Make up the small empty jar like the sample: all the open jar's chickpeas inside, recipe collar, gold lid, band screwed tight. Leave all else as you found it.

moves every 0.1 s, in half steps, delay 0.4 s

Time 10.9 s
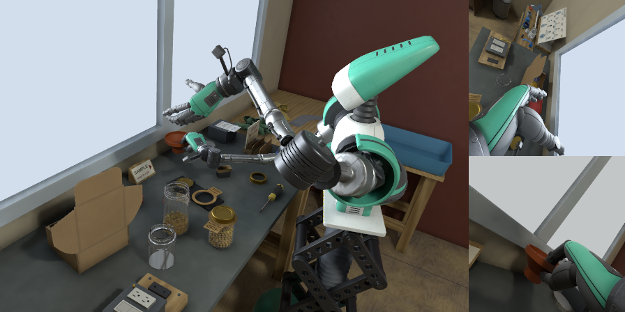C529 R465688597458567562462426555000t515538624i524551625m506552625r490540560l479540555e577678579 L466598495428523565536432564096t515512623i521394624m504394625r487393622l472396602e544592409

R526404431500478500500e488492499 L460544501584494474500e499548488
R526406429500478500500r500502499l500501499e480486502 L468538504584494474500e501544490
R526406429500478500500e473482497 L477536507583494472500
R526406431500478500500e464468506 L485530510581494470500
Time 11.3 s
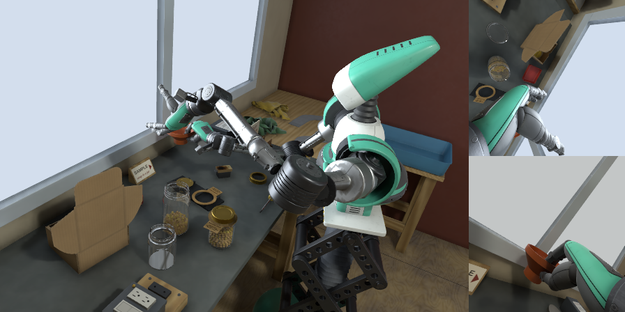C529 R470668582449567554454426548000t515538624i524551625m506552625r490541557l478540552e579679582 L451607496426493567520403513096t515512623i521394624m504394625r487393622l472396602e542604405

R526406431500478500500e458462505 L493528511581496468500
R526406431500478500500e450452506 L500522514581498468500
R526408431500478500500e449450496 L504522516579500467500e496564502
R526406431500478500500e453454479 L508518515578500465500
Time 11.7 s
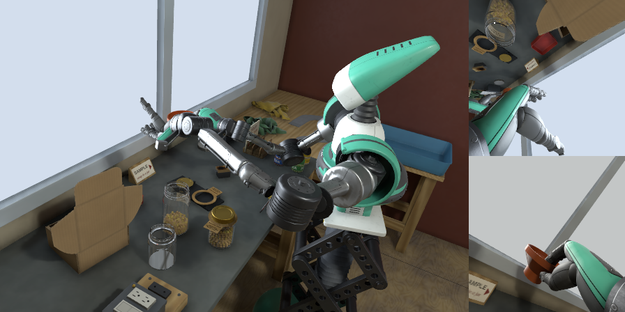C529 R475648566441567545446426540000t515538624i524551625m506552625r490542556l478541551e575676582 L443614496420471552502411455096t515512623i521394624m504394625r487393622l472396602e542613403

R526406431498478500500e455458463 L512518513578498465500e503598512
R526404431498478502500e455454457 L516514512578500465500e508588515
R526406431500478502500e456450455 L518512512576502463500e508572517
R525412437500480500500e462448454 L520512514576502463500e508558517
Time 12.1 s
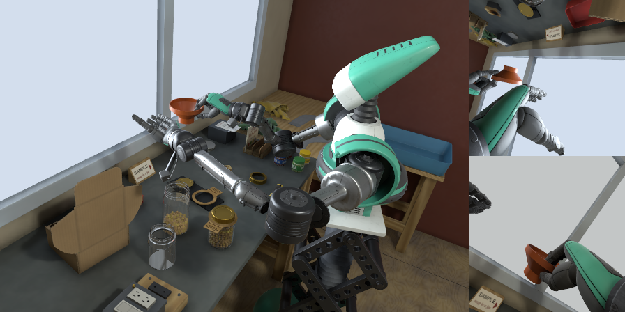C529 R480629551435567535441426531000t515538624i524551625m506552625r490543556l478542551e566667582 L442619498411467532487453413096t515512623i521394624m504394625r487393622l472396602e541623403

R522424445500482500500e468446465 L524514513576500461500
R515444458500486500500e475448489 L523516511576500461500
R509462473500492500500e482460498 L523518509576502459500
R505480487498496500500e492478499 L525520509574502459500
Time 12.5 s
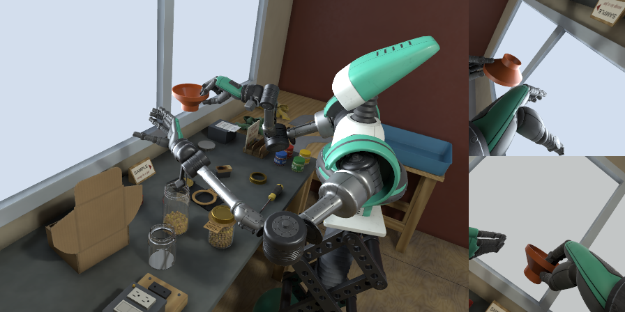C529 R485609536430567524437426521000t515538624i524551625m506552625r490543556l478542551e556657574 L444623499403479516482512402096t515512623i521394624m504394625r487393622l472396602e542641406

R504492496 L527522507574500457500
L531522506573500455500
R500500500500500502500 L533526506571502455500
R500500500 L535526506571500453500e516540518
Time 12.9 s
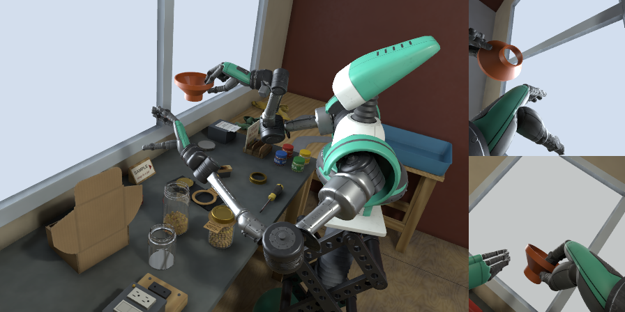C529 R489596526428567517434426515000t515538624i524551625m506552625r490543556l478542551e550646569 L449628501401502511493566426096t515512623i521394624m504394625r487393622l472396602e544650409

L537528506571500451500e516536518
L541528507569500452500e518538520
L543528509569500452500e523540524
Rt503517494m500493497 L550526510569500450500e525540523
